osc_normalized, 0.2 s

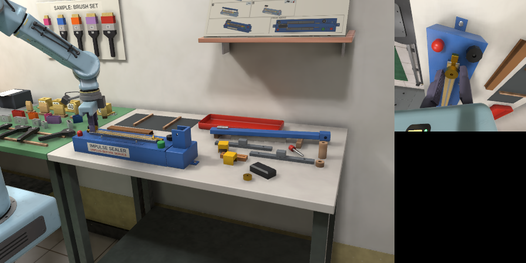R 564 107 80, 0 1 -100, 90 45 0, 30. Base. Camera -286 -693 454, 84 41 -35, 42 -90 -5

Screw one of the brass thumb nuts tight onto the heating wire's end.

[-0.031, 0.026, -0.001, -0.005, 0.010, 0.702, 0.17, 0.000, 0.000, 0.000]
